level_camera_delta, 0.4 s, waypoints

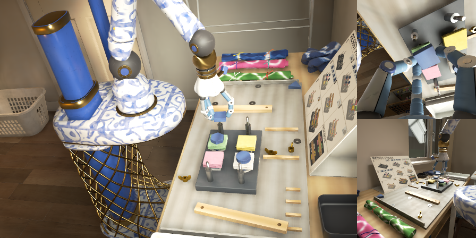R -10 686 948, 0 100 0, 38 0 -93, 27, tips 0 -8 146, 40 23 147, -8 6 148. Base. Camera 830, -11 58 81, 98 18 0

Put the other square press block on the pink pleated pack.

R467527404499511500485t500502499i492495499m502501499 B500500500
